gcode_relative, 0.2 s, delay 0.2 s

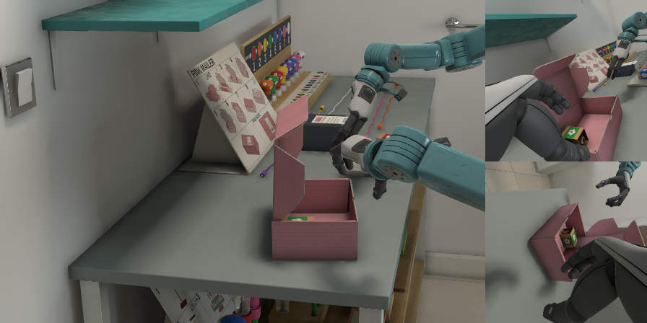R 500 -164 133, 55 1 -84, -1 100 0, 54, tips 15 12 124, 21 81 126, 4 81 126. L 442 227 178, 2 -60 -80, -70 56 -44, 63, tips 15 -8 124, 21 -86 126, 4 -86 125. Base. Camera 418 1602 653, 16 -94 -30, -99 -16 -3

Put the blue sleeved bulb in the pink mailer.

T1 G91 G1 X-14.1 Y-45.9 Z-1.0 A0.1 B-0.1 C-2.7 S54.6
T2 G91 G1 X0.0 Y0.0 Z0.0 A0.0 B0.0 C0.0 S63.2
